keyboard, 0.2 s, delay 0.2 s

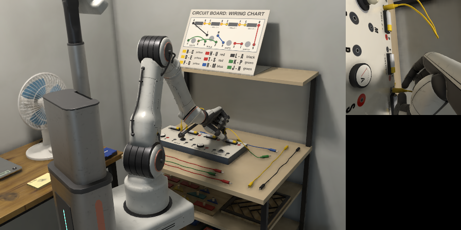R 222 705 1640, 71 70 6, 6 -15 99, 5, tips 25 48 155, 25 83 158, 10 64 90, -14 61 81, -31 59 73. Camera 1519, -2 34 94, 100 5 0

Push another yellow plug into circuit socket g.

> x5 thumb 0 2 0 index 0 -3 0 middle 0 0 4 ring 0 0 4 little 1 -1 5
